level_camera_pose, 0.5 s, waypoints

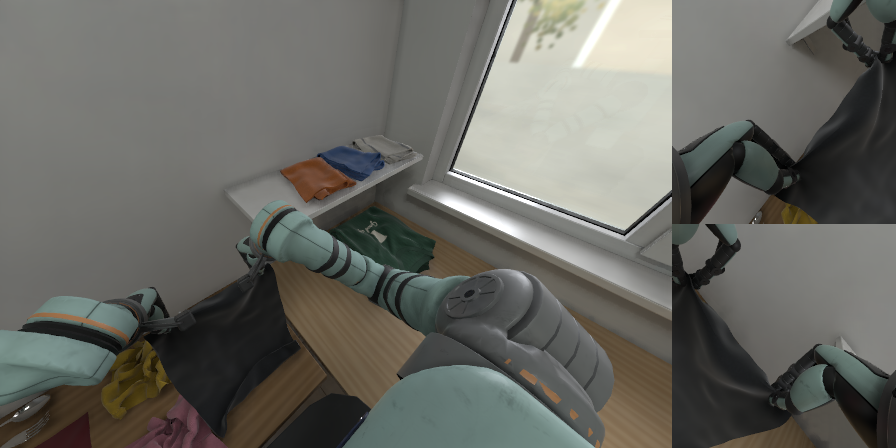R -169 394 305, -6 100 4, -77 -7 63, 0, tips 11 29 105, 16 42 105, 4 41 106. L -298 394 186, -4 100 7, 56 8 -82, 1, tips 12 -28 104, 14 -41 105, 4 -40 105. Base. Head -40 40. Camera 1532, 1 65 76, 100 -1 0
R458599326494600504423493563000t500500500i500500500m500500500 L426599297496600507556508418001t500500500i500500500m500500500 B500500500 E500500

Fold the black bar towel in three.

R458578326491599507423488563000t504521492i500487494m500494497 L425579296493599511556513418000t502482493i502511495m500506497 E501500
